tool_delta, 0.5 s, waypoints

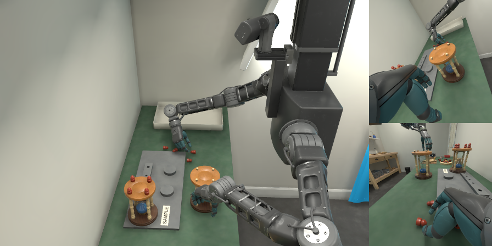R 6 1149 1466, 54 83 -13, -23 0 -97, 18, tips 15 24 124, 16 70 125, 6 43 74, -10 40 66. L 73 1008 915, 0 100 1, 53 1 -85, 66, tips 15 -7 124, 21 -87 126, 4 -88 125, -12 -88 122. Base. Camera 1184, -1 56 83, 100 1 0

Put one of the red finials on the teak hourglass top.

R499499503501500500500i500500500m500500500r500500500 L500500500500500500501t500501500i501500500m500500500r500500500 B500500500
